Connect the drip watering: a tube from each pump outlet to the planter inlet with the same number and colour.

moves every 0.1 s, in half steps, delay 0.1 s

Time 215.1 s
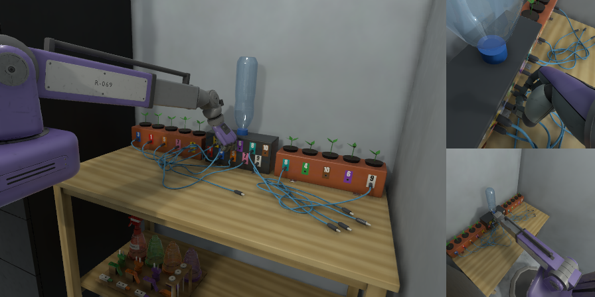C517 R505591539484587547586536464000t519537605i519556603m507532569r493529563l483531556e473534503

R503498501
R503498503
R504498505
R504498505
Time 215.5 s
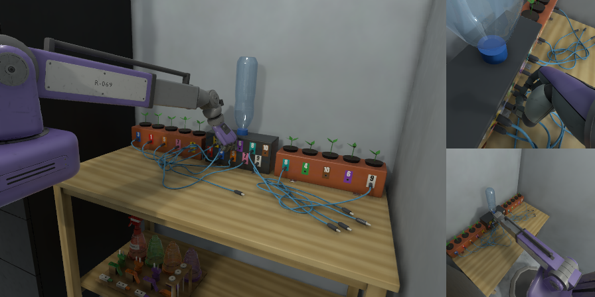C517 R505591540484587547586536464000t519537605i519556603m507532569r493529563l483531556e473534503

R504498507
R506498511
R508498516
R510498522
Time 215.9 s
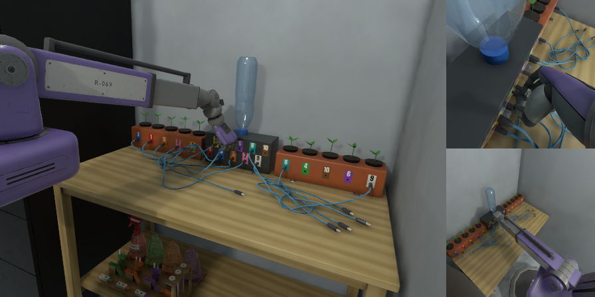C517 R505591540484587547586536464000t519537605i519556603m507532569r493529563l483531556e474534504

R509498527
R510498528t503525479
R506496525
hold
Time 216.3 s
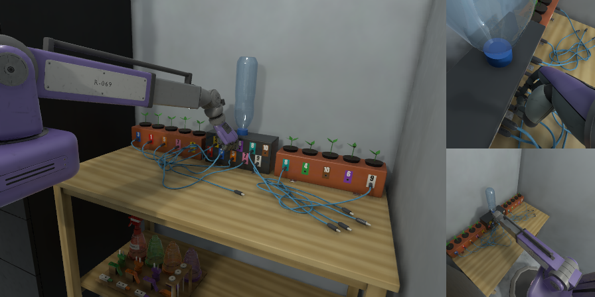C517 R506591542484587547586536463000t515537604i519557603m507532569r493529563l483531556e475534507

hold
hold
R501498510t504515491i503486490
R499498503t500501499i500498499l500500501
R496500501t500499500i500501500l501500500
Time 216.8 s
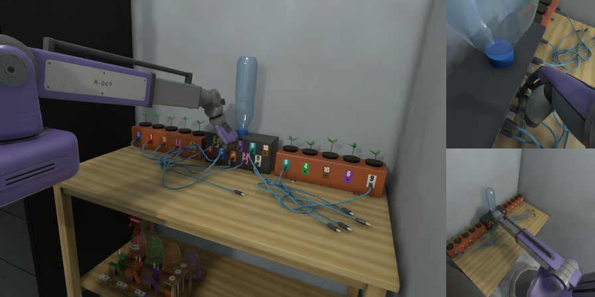C517 R506590543484586548586536463000t514538604i519558604m507532569r493529563l483531556e474534506

R496500499l501500500
Rt500498500l501500500
R494496496500496500500i500500501
R482480485498488501500t500495501i499504501
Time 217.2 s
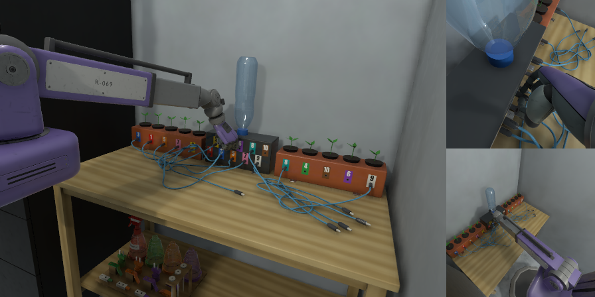C517 R506590542484587547586536464000t514536604i519560604m507532569r493529563l483531556e474534505

R468464473498476501500t502492500i499508501m500501508r500500503l500499505
R449458467497456499500t503493500i499508500m500502509r499501510l500500508
R436464467495436497500t503496499i499504500m500502509r499501508l500500508
R431474471495424497500i499500500m500500507l500502508
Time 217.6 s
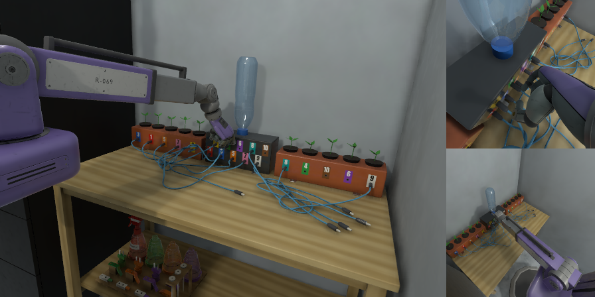C517 R496584537472588539593534488008t516528604i517569605m507534578r492530571l482530563e469528497

R435484476495422497500i500498500m500501506r500501503
R436492479495422497500m500502507r500501503l500502505
R439496483495422497500r500501503l500501504
R439498483497422497500r499501503
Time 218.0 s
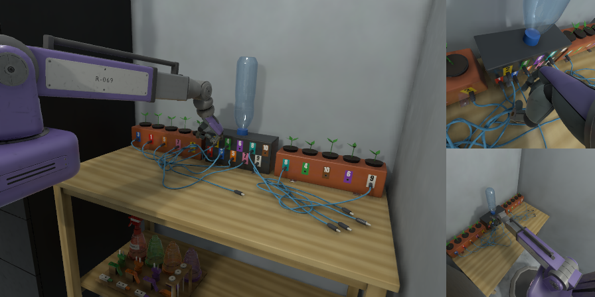C517 R483582532459590517587533536008t517528604i518567605m507535585r492531575l482532568e465525490

R441502482496422495500
R439506481498422494500r500500502l501501502
R440508480498422494500r500500501
R442508478498422494500
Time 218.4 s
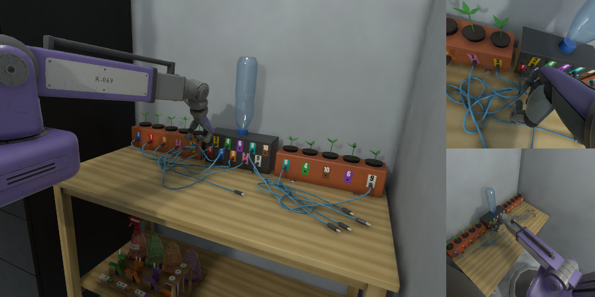C517 R471583527461592493559531575008t517528604i518567605m507536586r491532578l482532570e463526487

R443510475498422494500
R445514474500424494500
R444516472502424493500
R444518471503422495500
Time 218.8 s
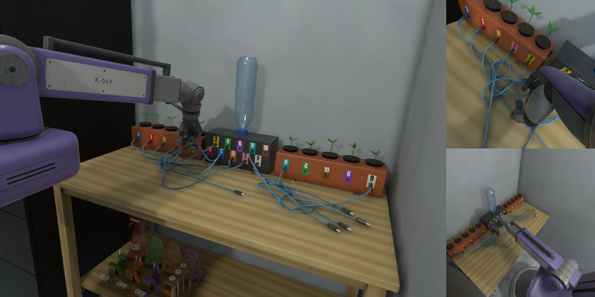C517 R461586522475594475514529595008t517528604i518567605m507536586r491532579l482532571e459527487

R445518468503422495500
R447520467503422495500
R447522469503424495500
R446522472503424497500
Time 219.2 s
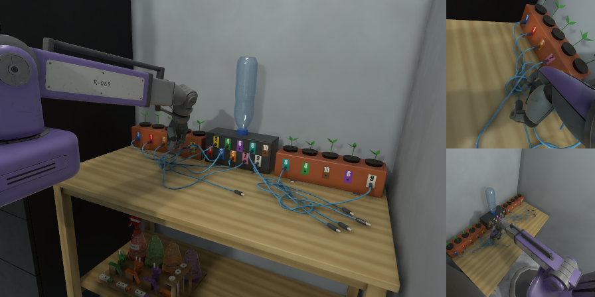C517 R450590516494595469465527590008t517528604i518567605m507536586r491532579l482532571e453531487

R446522472504422499500
R447522476504424501500
R447522480503424503500
R447520486499424504500
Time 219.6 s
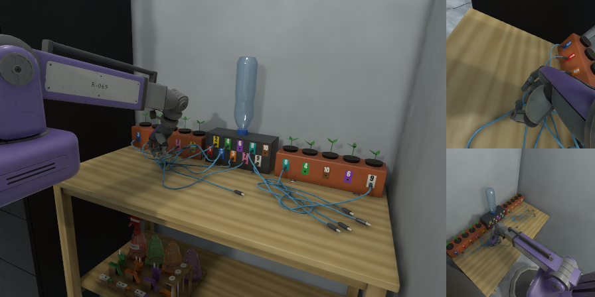C517 R440594511510596473424525560008t517528604i518567605m507536586r491532579l482532571e446534489

R445518493497422505500
R446516503495422504500
R446514514491424505500
R445510525489426504500
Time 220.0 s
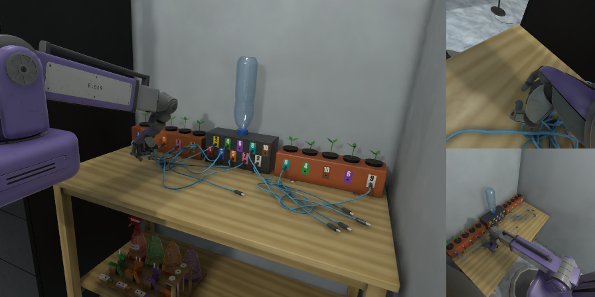C517 R429598512521595478404524512008t517528604i518567605m507536586r491532579l482532571e437538500

R444508534484424503500
R445504544482426502500
R446502552480428498500
R445502561479428494500
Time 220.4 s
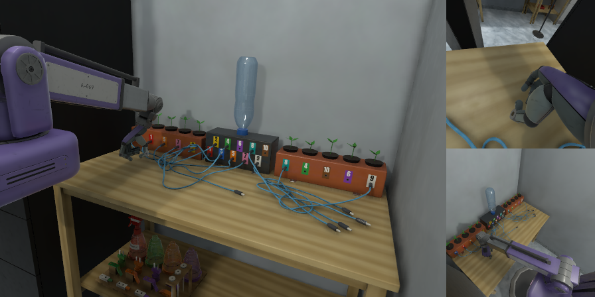C517 R419599520531593481411522460008t517528604i518567605m507536586r491532579l482532571e421542521

R445502563478430491500
R457506553480446492500
R472508535488466496500
R489506517495484498500
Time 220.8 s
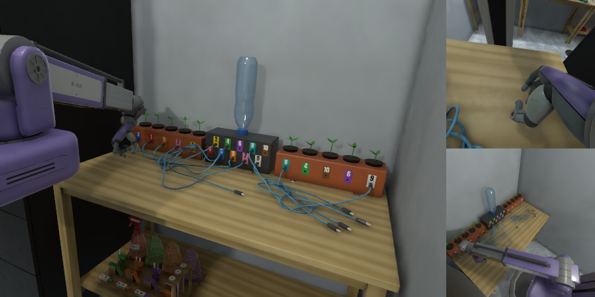C517 R410601531543589483434518427008t517528604i518567605m507536586r491532579l482532571e403546538

hold
hold
hold
R501498497500500500500
hold
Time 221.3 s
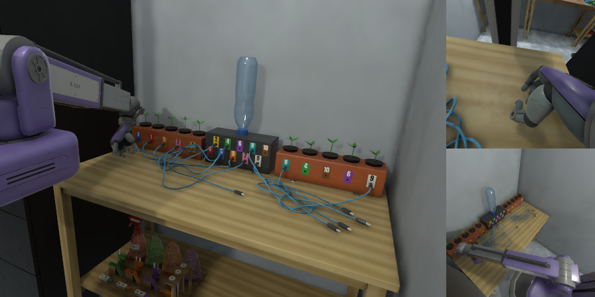C517 R410601532544588484436518425008t517528604i518567605m507536586r491532579l482532571e402547539

B500495500
B499487500
B499477500
B498468500
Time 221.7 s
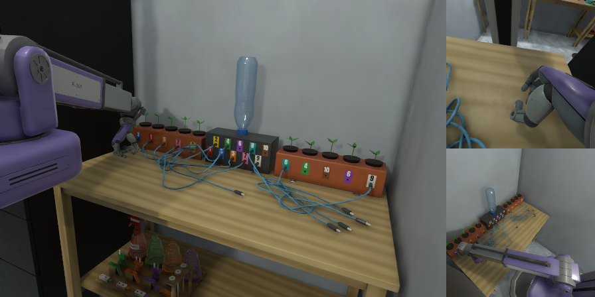C517 R414601530544588484436518425008t517528604i518567605m507536586r491532579l482532571e406547537

B498459500
B498451500
B498444500
B497438500
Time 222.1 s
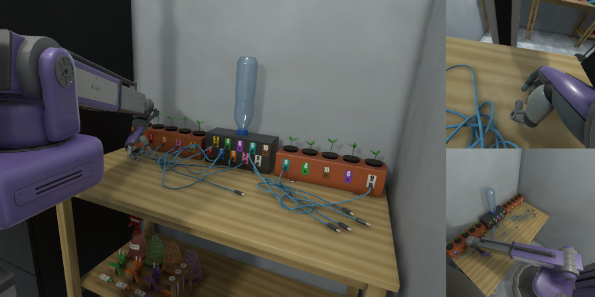C517 R432601522544588484436518425008t517528604i518567605m507536586r491532579l482532571e424547528

B497434500
B497431500
B496428500
B496427500
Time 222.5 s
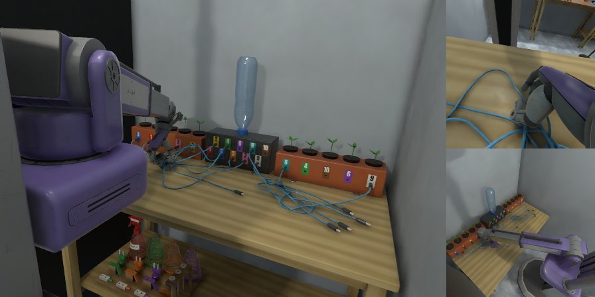C517 R458601510544588484436518425008t517528604i518567605m507536586r491532579l482532571e450547517

B496428500
B497430500
B497434500
B497438500
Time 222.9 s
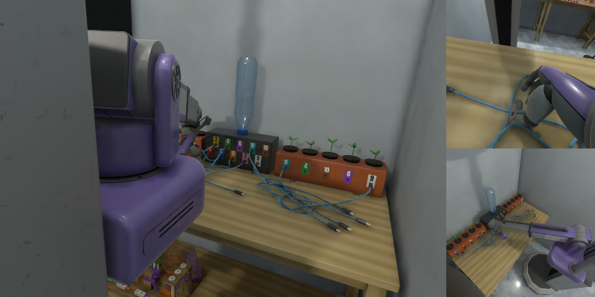C517 R484601497544588484436518425008t517528604i518567605m507536586r491532579l482532571e476547504

B497444500
B498450500
B498458500
B499467500
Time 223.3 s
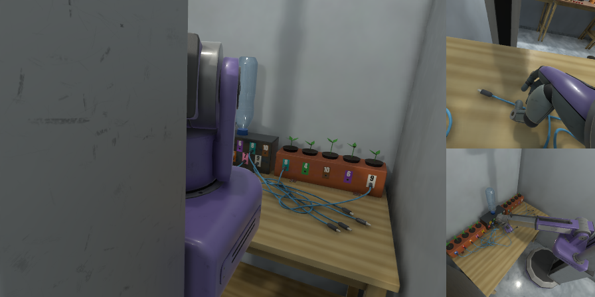C517 R504601488544588484436518425008t517528604i518567605m507536586r491532579l482532571e496547495

B499477500
B499486500
hold
hold
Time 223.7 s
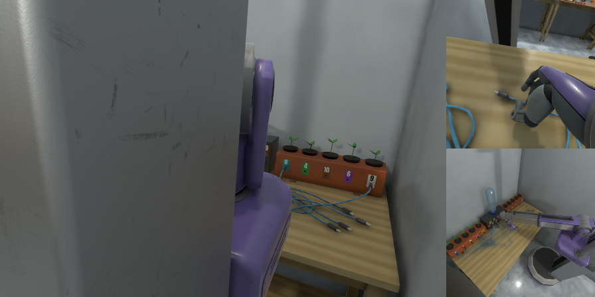C517 R510601485544588484436518425008t517528604i518567605m507536586r491532579l482532571e502547492

hold
hold
hold
R516508486499500503500
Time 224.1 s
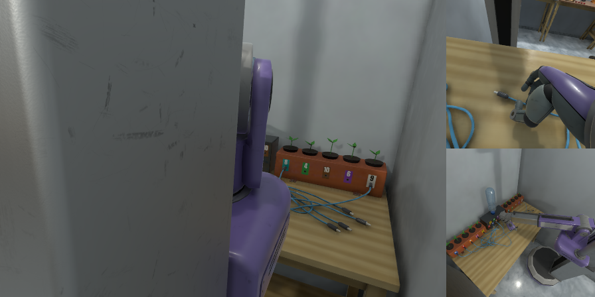C517 R510601485544588484436518425008t517528604i518567605m507536586r491532579l482532571e502547492

R530522475495498504500
R539538466494498506500
R537548466492498507500
R528544476492498507500
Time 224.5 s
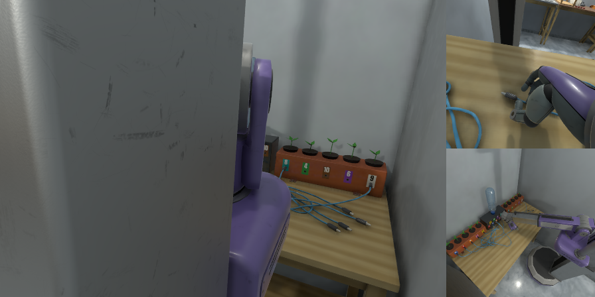C517 R516608480541589481436512424008t517528604i518567605m507536586r491532579l482532571e508554489

R514532487494498506500
R506516494
R503508497
hold
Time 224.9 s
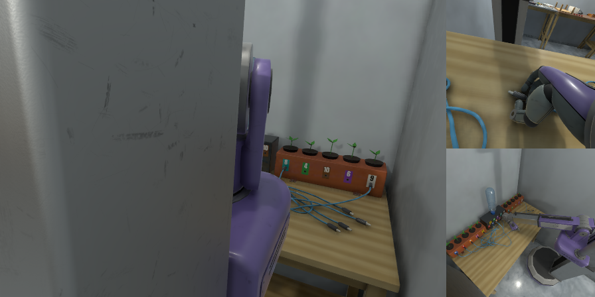C517 R517612478538590478437508423007t517528604i518565603m507536586r491532579l482532571e510558489

Ri499503503
hold
Rt501503500i500499502
Rt500505500i500498502
Ri500497501
Rt500504500i500497501
Ri500497501
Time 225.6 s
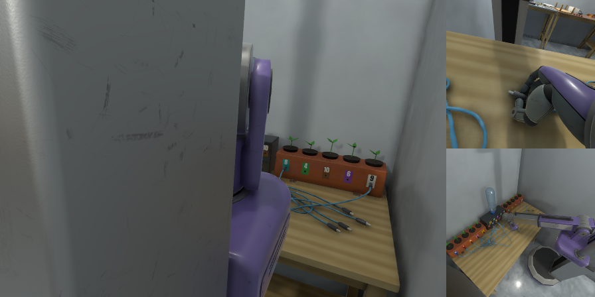C517 R517612478538590478437508423001t517533604i519561603m507536586r491532579l482532571e511558489

Rt500502500i500497501
Ri500501502
Rt501508496i501493497m500500498r500499497l501500498
Rt502518489i503485490m500498496r500499496l501499496
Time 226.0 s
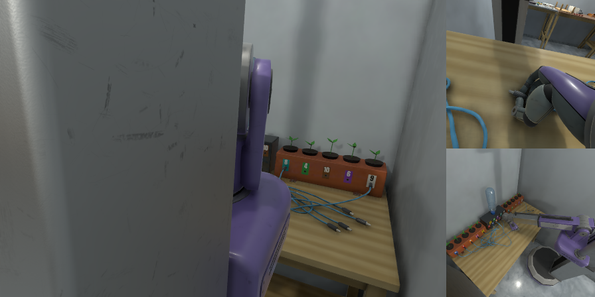C517 R517612478538590478437508423000t518534604i519559603m507536586r491532579l482532571e510558489

Rt503524483i505479483m500498496
R503488495504506499500t503523484i505480484m500498496r500499496l502499496
R504462488510516499500t503525483i505479484m500498496r500499496l502500496
R507452477517534501500t503524483i504481486m500499496r500499496l502500496
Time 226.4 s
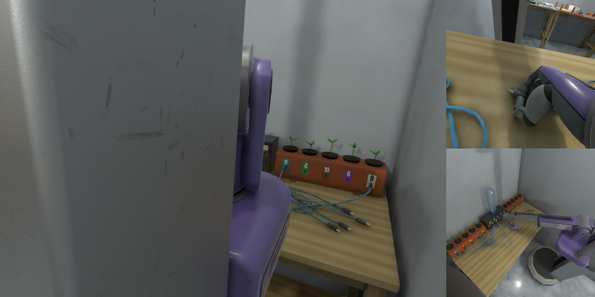C517 R518611478538590479435510425000t518536604i520556601m507534582r492531574l483531566e512555487

R514466466518554504500t502520486i503485490m500499496r500499496l501499496
R521486463519568506500t503516488i503488492m500499496r500499496l500499496
R524498464517574507500m500499496r500499496l500499496
R528504469515576506500t503519486i503485490m500499496r500499496
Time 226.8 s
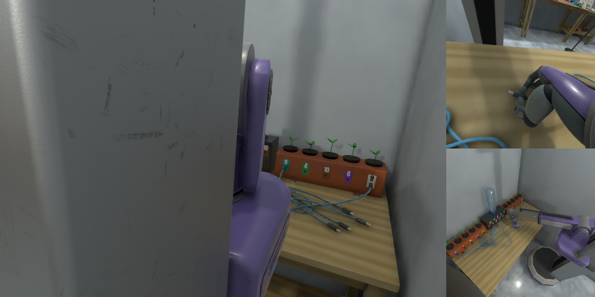C517 R520606472528593478412516456000t517536605i519556602m507532577r492529570l483530560e526548473

R529506473512576504500t503521483i504483488m500499496r500499496l501500498
R533504480512578504500t504524481i505481486m500500496r500500496l501501498
R537498485510578503500t505525478i505480483r500500496
R541494490507578502500m500501498
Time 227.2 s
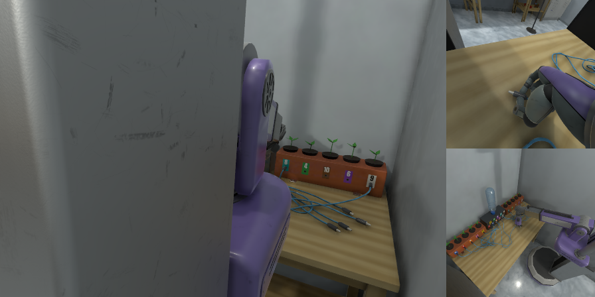C517 R525607467512596475401514508000t517537605i519556602m507532572r492528566l484530557e540548457

R540490495504576501500m500501498r500500497
R542488499503576501500l500500501
R543486502503576501500
R546484505501578502500
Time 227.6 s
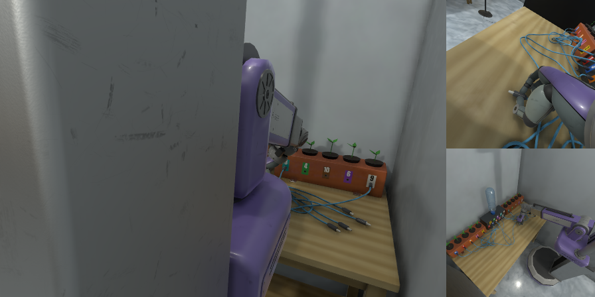C517 R533605467497597474419513558000t517537605i519556602m507533570r492528564l483531556e549546444

R545482508501576504500
R544482512501578504500
R544482512501578504500
R542482513501578504500
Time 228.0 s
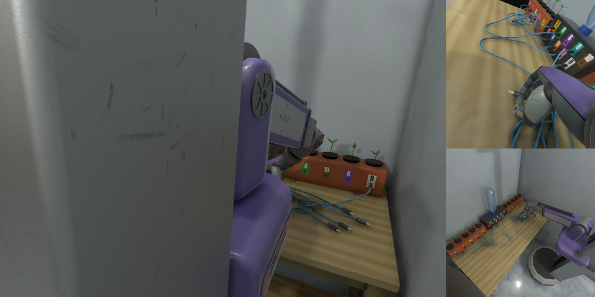C517 R541602469481596480461511591000t517537605i519556602m507533570r492528564l483531556e552543434

R543482515502576506500
R541484516504576505500
R539486516504576505500
R535488516503576503500
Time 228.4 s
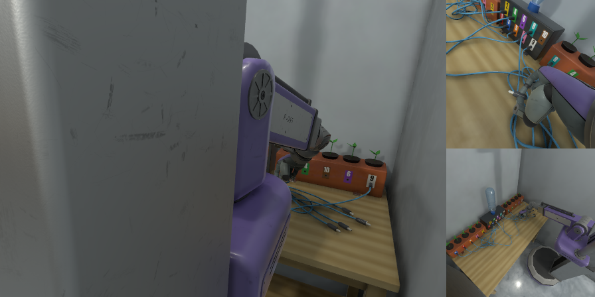C517 R550598473470595495512509599000t517537605i519556602m507533570r492528564l483531556e551541427

R534490518505578503500
R532492519505578503500
R532494519504576501500t505525477i505480484
R530496519504576501500
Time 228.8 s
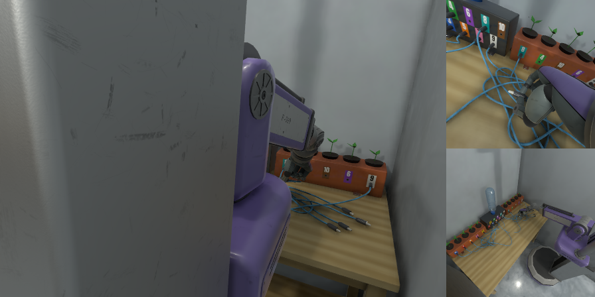C517 R557597477469594514561508579000t517537605i519557602m507533570r492528564l483531556e544541426

R528498520506578498500
R526502521506578498500
R527502525505578496500
R530504526505578496500
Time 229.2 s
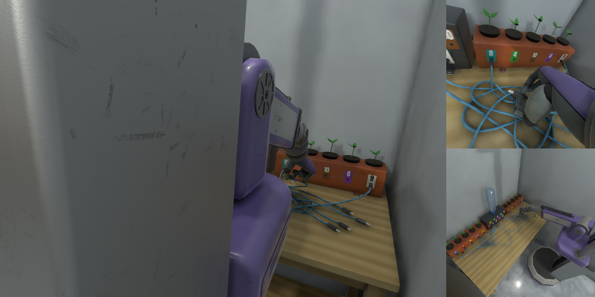C517 R563597482480593531592507538000t518537605i519557602m507533570r492528564l483531556e536542433

R531506528504578494500
R531512534504578494500
R533516542503578495500
R533520546501568496500
